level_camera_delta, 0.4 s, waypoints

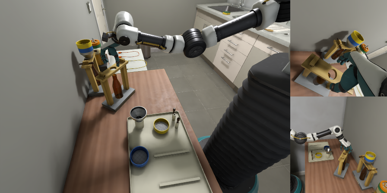R -193 346 636, -2 100 -1, -86 -1 51, 69, tips 15 5 124, 24 89 126, 6 89 126, -10 40 66, -21 39 60. Base. Camera 619, -2 69 72, 100 3 0

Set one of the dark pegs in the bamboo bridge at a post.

R506496496501496499485t500512500i500489500m500488499r500500500l500500500 B500500500
